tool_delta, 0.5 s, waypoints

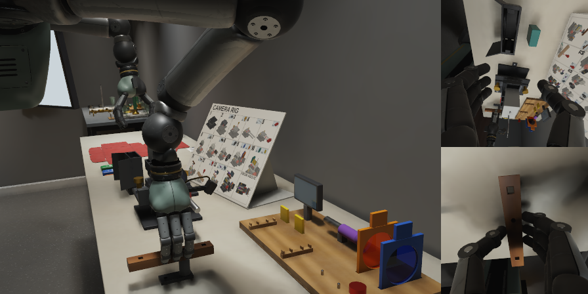R -110 360 732, 2 100 -4, 35 -4 -94, 24, tips 0 -21 144, 23 20 147, 0 20 147, -23 20 147. L -278 182 1292, 14 96 -24, 89 -1 46, 78, tips 0 48 145, 23 -47 147, 0 -47 147, -23 -47 147. Base. Camera 406, -1 21 98, 100 5 0

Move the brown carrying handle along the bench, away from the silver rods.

R501501486500500500527t500485501i500514500m500514500r500514500 L558484553503531506501t500501500i500499500m500499500r500500500 B500500500
